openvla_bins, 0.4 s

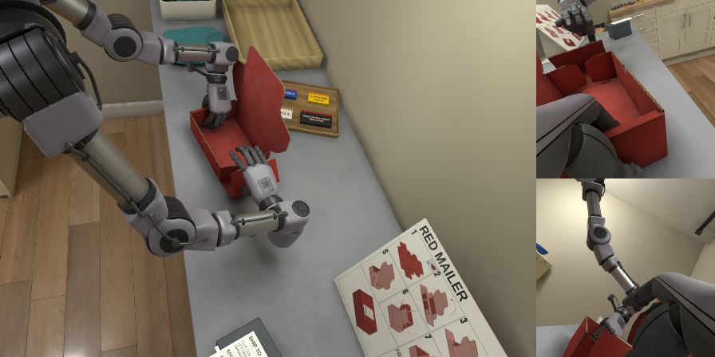R -78 -21 1100, -46 -29 84, -16 -90 -40, 96, tips 15 -9 123, 25 101 126, 5 106 125, -16 106 122, -40 102 103. L -204 -178 1305, -43 63 65, -45 -77 45, 4, tips 16 -31 125, 21 -50 125, 5 -51 123, -11 -51 118, -29 -50 109. Base. Camera 986, 12 -58 -80

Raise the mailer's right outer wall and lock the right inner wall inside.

128 128 128 128 128 128 255 128 128 128 128 128 128 128 128 128 128 128 128 128 128 128 128 128 128 128 128 128 0 128 128 128 128 128 128 128 128 128 128 128 128 128 128 128 128 128 128
